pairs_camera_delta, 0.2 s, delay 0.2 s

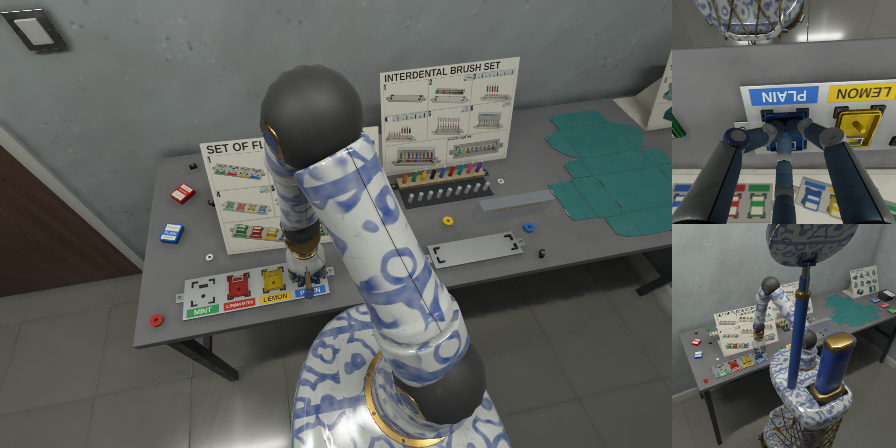R -70 127 839, -1 50 86, -93 -32 18, 3, tips 0 -8 146, 9 5 146, -8 5 146. Base. Head -10 57. Camera 801, 0 -55 -83

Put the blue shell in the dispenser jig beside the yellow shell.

position x=-1 y=+0 z=+2 rotation rx=-3.0 ry=+0.4 rz=-0.3 grip=-3 thumb thumb_x=+0 thumb_y=+10 thumb_z=-5 index index_x=-13 index_y=-8 index_z=-8 middle middle_x=+13 middle_y=-7 middle_z=-8
